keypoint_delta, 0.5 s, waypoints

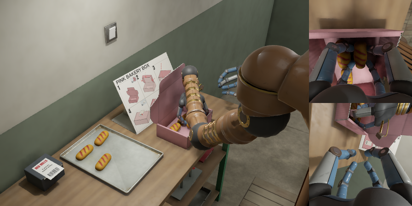R 372 935 1504, -82 56 14, -27 -58 77, 42, tips 0 -31 179, 30 0 179, 0 30 179, -30 0 179. L 207 1066 1372, 13 99 -2, 98 -12 19, 56, tips 0 37 179, 39 0 178, 0 -38 179, -38 0 179. Base. Camera 1936, 0 57 82, 100 0 0

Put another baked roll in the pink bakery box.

R500500500501503496499497503t500500499i500500500m500500500r500500500 L500506499512498503490502498t500508500i507500500m501493500r493500500 B500500500
